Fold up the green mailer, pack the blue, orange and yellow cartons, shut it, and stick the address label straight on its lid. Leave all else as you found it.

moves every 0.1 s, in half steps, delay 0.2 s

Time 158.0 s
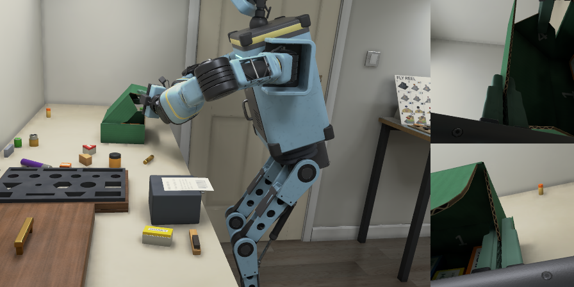C516 R417581651402509480480496598002e479560737 L436565609438488578477597496002e503533508

L494508499496496524500
L496502497501496504500
R504500501 L498494498506496479500
L502488498509496457500
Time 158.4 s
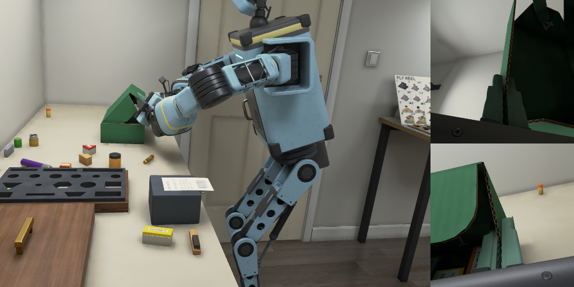C516 R417581651402509480480496598002e479560737 L435567609444474579448585491002e500539512

L502484498511498447500e516468478
L502484498510498451500e513466484
L500490498507498469500
hold
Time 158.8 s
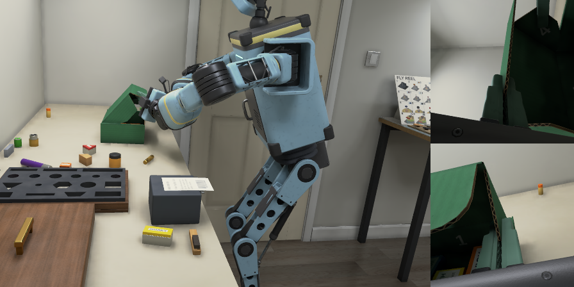C516 R418581651402509480480497598002e479560737 L436565610439486578472596495002e503534509

L498500498
hold
R502502500498498500518
R495502503498500500500 L496498499
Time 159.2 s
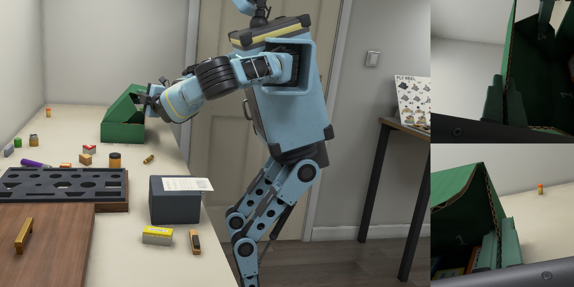C516 R418580651402509480480496598002e479559737 L436564609437493577486599498002e504532507

R495500507 L496500501500500500500
R521496510500502502500 L498500502500502500500
R555492509500500498500e509502516
R580490505504494478500e506488523
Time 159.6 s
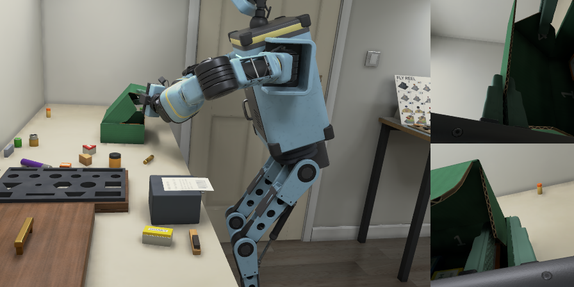C516 R417581652402509480480497598020e480559737 L435564609437493577486599498002e504532508

R587486499507490459500e502476525
R581480491511486449500e501478516
R569472485513482447500e499486504
R552466482517478450500e489480494
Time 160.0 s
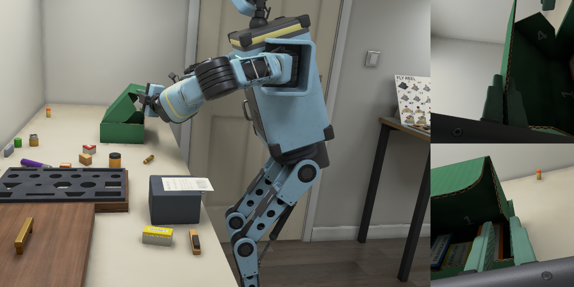C516 R433579653406525478476498597020e481558742 L435564609437493577486599498002e504532507

R532460479520476455500e472460483
R522454475520476455500
R518452475520474455500
R516454474522470455508 L500502500
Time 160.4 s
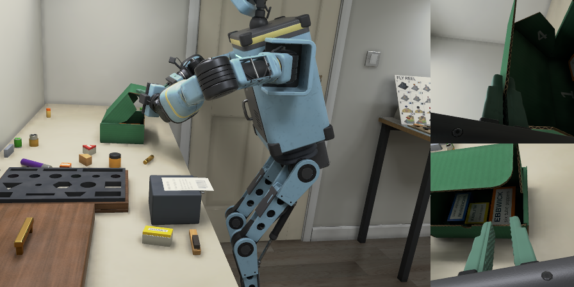C516 R444572649426560470461498592020e478552741 L435564609437493577486599498002e504532507

R507462471527462462500 L504506501500500502500
R497474469529452470511 L510512502499500504500
R485482467529448474500 L516520503499500506500
R479486468528446476509 L520526503499500508500
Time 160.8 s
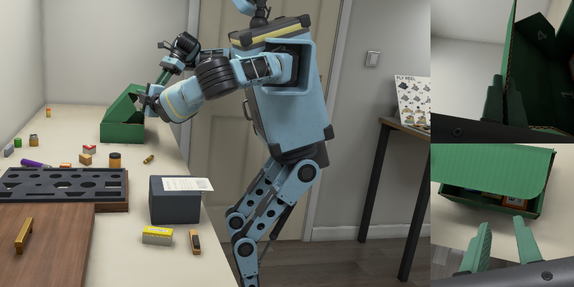C516 R447562643456585470440498580028e470539733 L436564609437492577485599498002e504532508

R477490470530444479500 L520530503499500508500
R475492469530444481509 L520532503499502508500
R474502471527442482500 L518530503499502508500
R472516475523440486513e487478431 L514526502499500506500
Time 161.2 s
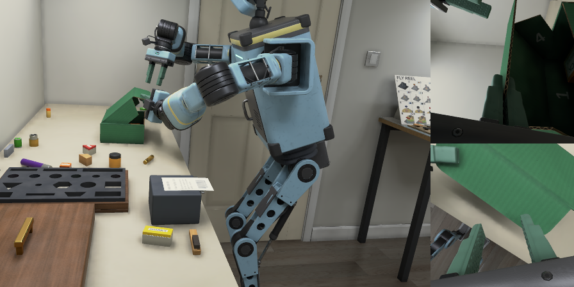C516 R443558637484596478413496549046e464531720 L440569610437489577479598497002e504536508

R471530481520440489500e492472442 L508516501
R470540485518442491500e495482446 Le495498503
R477546490511456494500e498504461
R487548494504476499500 L498502500500500500500
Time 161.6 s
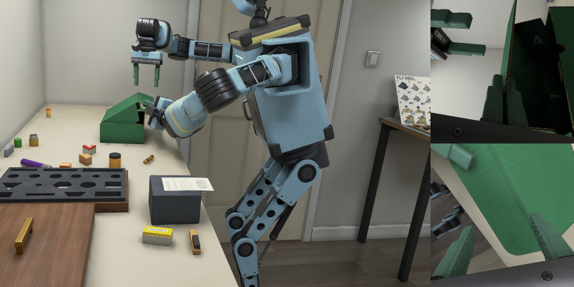C516 R437561631502600494400503506068e461525704 L443573611439486578474596496002e504540508

R494542497502490500500
R498532500
R498518500
hold
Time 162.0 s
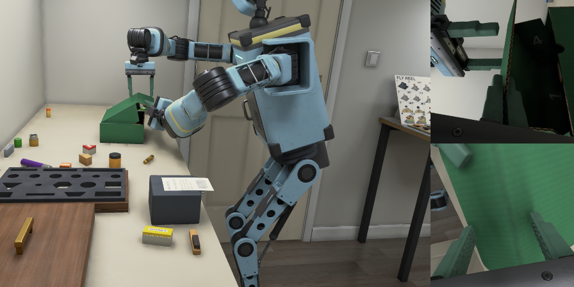C516 R434571629506600501402506484068e461528698 L443574611439487578474596496002e503539509

hold
L496502499500500500525
L497502495
L514504476
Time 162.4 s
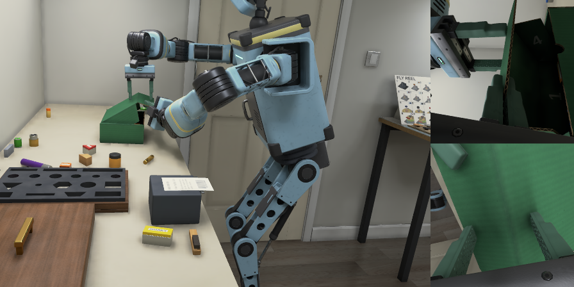C516 R433573629506600501401506484068e461529698 L443574611439487578474596496002e503539509

L530506456501498496516
L523508447497492483500
L507506448494486473510
L490504462494484464500
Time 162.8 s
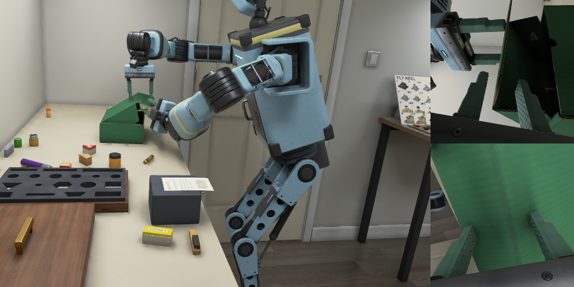C516 R433573629506600501401506484068e461529698 L446575604437489577477597495035e508539505

L482502475493482460500e523476484
L479500482493482460510e503462494
L479502482493482460500e483436505
L477504480491482458500e473418516
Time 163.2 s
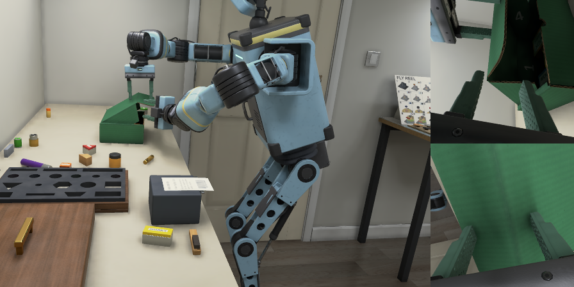C516 R433573629506600501401506484068e461529698 L444576596428511568505599489052e516534499

L475506480491480456510e470408523
L475508482492478452500e461392540
L477510482490478452510
L478508486491480458500
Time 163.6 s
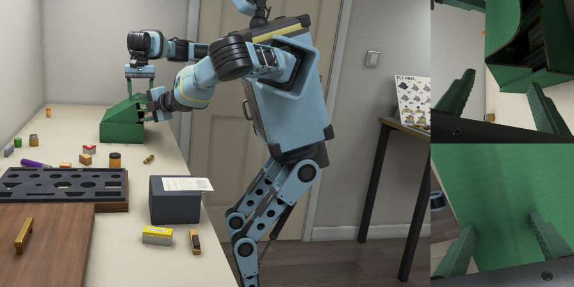C516 R433573629506600501401506484068e461529698 L439576592427539556537592486065e511518502

L481506491492482464500
L485510491494482466510e474438556
L485508493493484468500e480458545
L486508498494488473500e484470536
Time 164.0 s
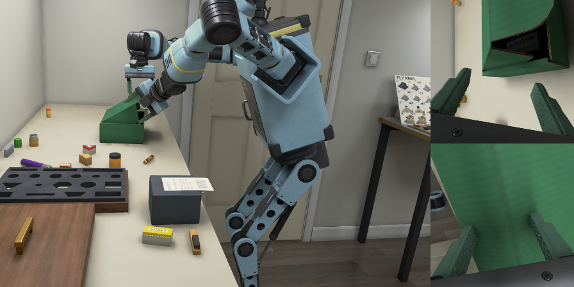C516 R433573629506600501401506484068e461529698 L435578589435563543565575488082e503495515

R500502500 L490508500494488475500e484474536
L490510498496488475500e483476538
L490508500496488475510e483480538
L490510500494488473500e480490537
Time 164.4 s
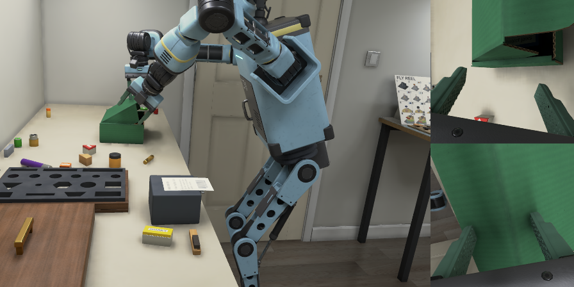C516 R433573629506600501401506484068e461529698 L432580588446577534580559492085e500488523

L489510502494488473500e479500531
L489510504496488475500e480518513
L491512503496488473510e477536502
L486512502494484464500e469552505
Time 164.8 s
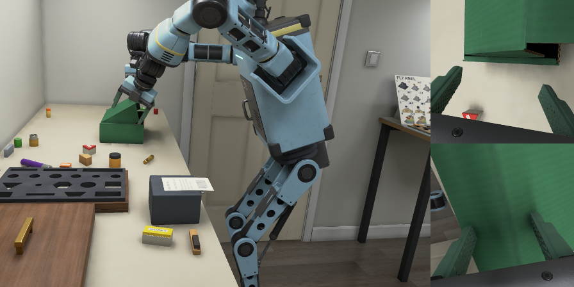C516 R433573629506600501401506484068e461529699 L429582589459588526590543498095e496486531

L481518505492478454505e455572517
Re502498502 L482520511492478452500e452570534
L487522514492482462500
L491524515494488477500
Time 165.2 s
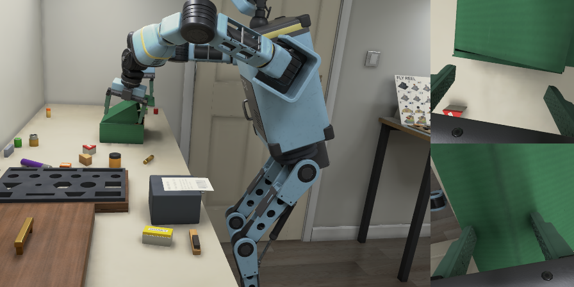C516 R433573629506600501401506484068e461529699 L425585590484597518598515509110e488497533

L493520515
L498516510
L499506504500500500500
hold
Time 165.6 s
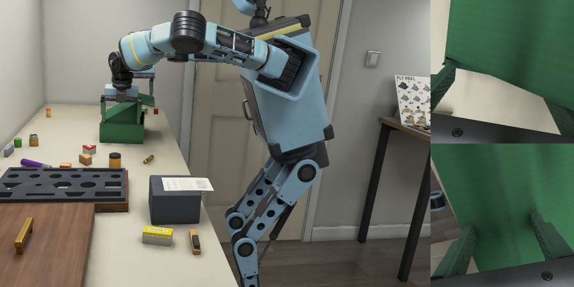C516 R433573629506600501401506484068e461529699 L424590593497599514599500516110e481505541

hold
hold
L500506502
L499518504
L499524504
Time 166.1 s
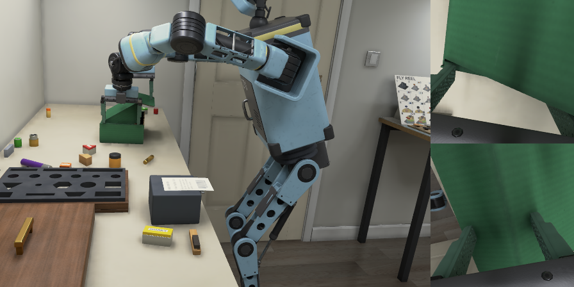C516 R433573629506600501401506484068e461529699 L424590593498599514599500516110e481506542

L499526504
L500530502
hold
hold
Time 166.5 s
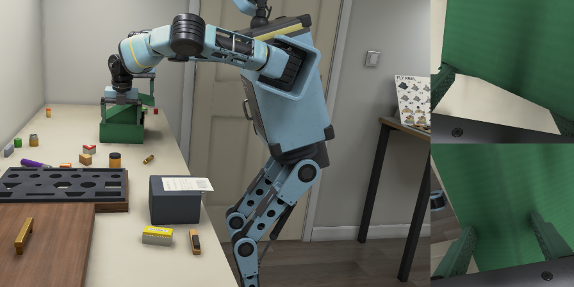C516 R434573629506600501401506484068e461529699 L424591594498599514599500516110e481507542

R492506501498500510496
R488510500497500518500 L500530502
R484514499496500522500 L500528502
R480516499496500524500 L500526502
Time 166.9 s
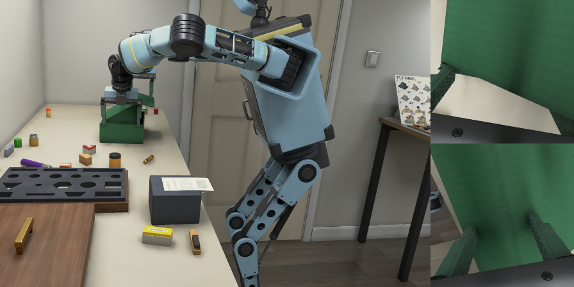C516 R433574629501600500401501484064e461529699 L424592594498599515599500516110e481507542

R480514499496500522500
R478514498497500520496 L500524502
R476514498497502516500
R478514498498500514495
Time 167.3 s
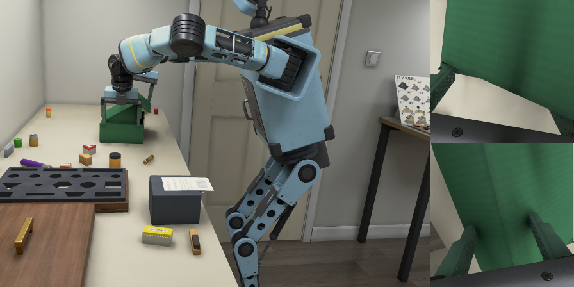C516 R431576629485599497403485484062e461530703 L424591594498599514599500516110e480507542

R480512499498500514500
R480512499498500514490
R482512499498500512492
R488514500498500512497
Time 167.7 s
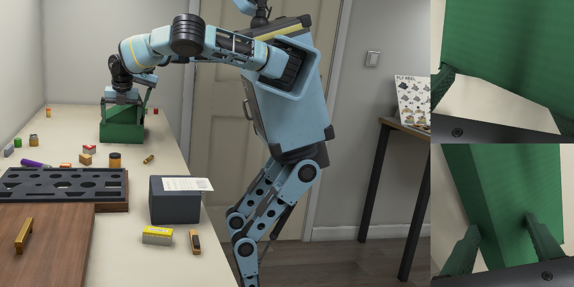C516 R428578628475597496405474484052e462531704 L424591594498599514599500516110e480507542

R492518501497500516500
R496520501497500518500
R500520502498502514500
R502516502498502510500e501500508
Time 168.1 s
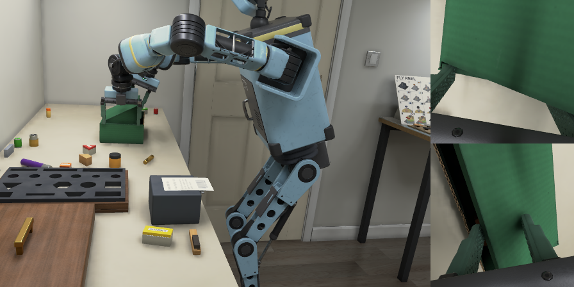C516 R427581628465593494408464485047e462533706 L424591594498599514599500516110e480507542

R504514503500500502500
R506512503
R504510503503500496500
hold
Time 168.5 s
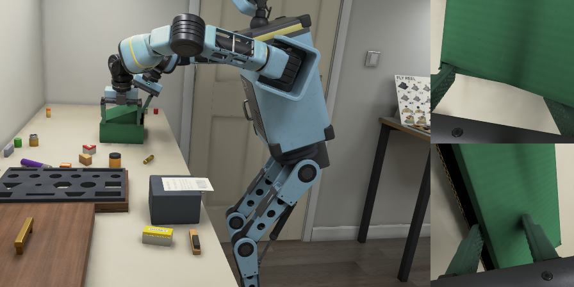C516 R428583628460591493410460485048e462533708 L424591594498599514599500516110e480507542

hold
R500504502500500498500
R502504502501500496512
R506506503
R508508501501500494500
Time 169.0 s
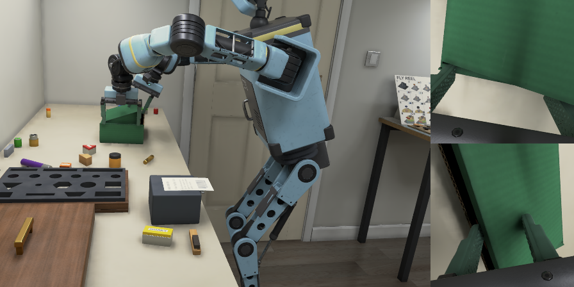C516 R429584629461592494409460485049e462534708 L424591594498599514599500516110e481507542

R508508501501500494500
R510508502501500494500
R512510502501500494500
R510510502
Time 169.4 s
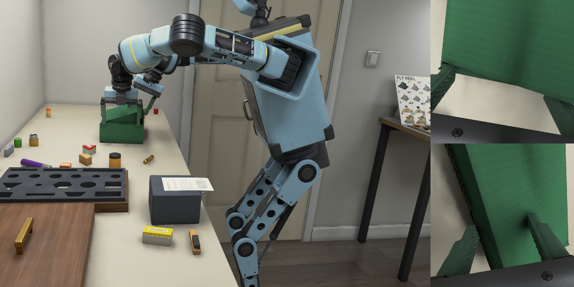C516 R430585629463593494408463485061e462534708 L424591594498599514599500516109e481507542

R508512501
R506512501500500498500
R506512501
R506510501
